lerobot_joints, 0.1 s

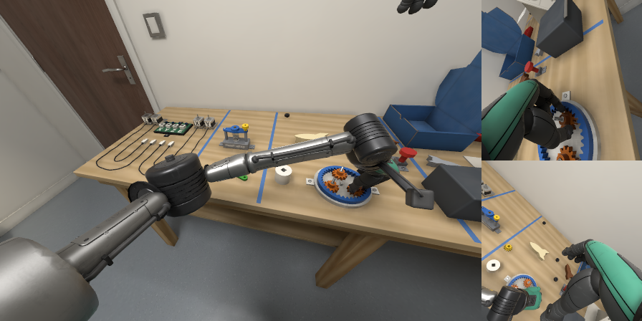R joints 137 41 -71 92 -90 101 -137, 520 -142 388, 0 1 -100, 99 16 1, 96, tips 15 -12 123, 21 106 124, 4 106 125, -13 107 122, -28 104 102. L joints 87 1 -73 83 49 -70 13, 539 -190 34, 19 10 -98, -48 88 0, 13, tips 15 -27 124, 15 -67 125, 7 -44 67, -10 -42 59, -21 -41 53. Torso joints 141. Base. Camera 205 24 384, 72 23 -66, 25 -97 -7
{"right_j1.pos": 136.6, "right_j2.pos": 41.5, "right_j3.pos": -71.5, "right_j4.pos": 91.5, "right_j5.pos": -90.2, "right_j6.pos": 100.6, "right_j7.pos": -137.3, "right_grip.pos": 100, "right_thumb_x.pos": 15.0, "right_thumb_y.pos": -12.0, "right_thumb_z.pos": 123.1, "right_index_x.pos": 21.1, "right_index_y.pos": 105.6, "right_index_z.pos": 124.2, "right_middle_x.pos": 4.0, "right_middle_y.pos": 106.3, "right_middle_z.pos": 125.3, "right_ring_x.pos": -12.5, "right_ring_y.pos": 106.7, "right_ring_z.pos": 121.6, "right_little_x.pos": -28.1, "right_little_y.pos": 104.4, "right_little_z.pos": 102.2, "left_j1.pos": 87.2, "left_j2.pos": 0.7, "left_j3.pos": -73.4, "left_j4.pos": 82.8, "left_j5.pos": 49.0, "left_j6.pos": -69.8, "left_j7.pos": 13.0, "left_grip.pos": 14, "left_thumb_x.pos": 14.7, "left_thumb_y.pos": -27.3, "left_thumb_z.pos": 124.1, "left_index_x.pos": 14.9, "left_index_y.pos": -67.2, "left_index_z.pos": 124.8, "left_middle_x.pos": 6.9, "left_middle_y.pos": -43.9, "left_middle_z.pos": 67.1, "left_ring_x.pos": -9.8, "left_ring_y.pos": -42.0, "left_ring_z.pos": 59.1, "left_little_x.pos": -21.3, "left_little_y.pos": -40.7, "left_little_z.pos": 53.5, "t1.pos": 141.4, "forward.pos": 0.0, "left.pos": 0.0, "turn_left.pos": 0.0}

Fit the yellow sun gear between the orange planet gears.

{"right_j1.pos": 136.6, "right_j2.pos": 41.5, "right_j3.pos": -71.5, "right_j4.pos": 91.5, "right_j5.pos": -90.2, "right_j6.pos": 100.6, "right_j7.pos": -137.3, "right_grip.pos": 100, "right_thumb_x.pos": 14.9, "right_thumb_y.pos": -12.0, "right_thumb_z.pos": 123.1, "right_index_x.pos": 21.1, "right_index_y.pos": 105.6, "right_index_z.pos": 124.2, "right_middle_x.pos": 3.9, "right_middle_y.pos": 106.3, "right_middle_z.pos": 125.3, "right_ring_x.pos": -12.6, "right_ring_y.pos": 106.7, "right_ring_z.pos": 121.6, "right_little_x.pos": -28.2, "right_little_y.pos": 104.3, "right_little_z.pos": 102.2, "left_j1.pos": 87.8, "left_j2.pos": 0.6, "left_j3.pos": -72.8, "left_j4.pos": 83.0, "left_j5.pos": 49.5, "left_j6.pos": -70.7, "left_j7.pos": 13.0, "left_grip.pos": 14, "left_thumb_x.pos": 14.8, "left_thumb_y.pos": -26.5, "left_thumb_z.pos": 124.2, "left_index_x.pos": 14.6, "left_index_y.pos": -66.8, "left_index_z.pos": 124.8, "left_middle_x.pos": 6.9, "left_middle_y.pos": -44.0, "left_middle_z.pos": 68.5, "left_ring_x.pos": -9.8, "left_ring_y.pos": -42.0, "left_ring_z.pos": 61.1, "left_little_x.pos": -21.3, "left_little_y.pos": -40.7, "left_little_z.pos": 55.5, "t1.pos": 141.4, "forward.pos": 0.0, "left.pos": 0.0, "turn_left.pos": 0.0}
